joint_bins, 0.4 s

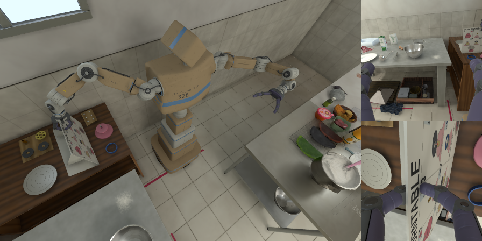R joints 52 138 -111 73 -35 29 -48, -164 -782 274, 0 -27 -96, -2 96 -27, 0, tips 0 -12 144, 0 4 143. L joints 84 60 -62 65 -75 71 120, 435 290 498, 8 -99 -7, -100 -7 -5, 126, tips 0 75 146, 0 -74 147. Torso joints 629. Base. Camera 617 -505 1235, -40 34 -85, 56 83 7

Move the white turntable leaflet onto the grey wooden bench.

116 133 141 134 123 133 132 0 128 129 127 128 125 127 128 128 127 128 128 128 128 255 128 128 128 128 128 128 128 128 128 128
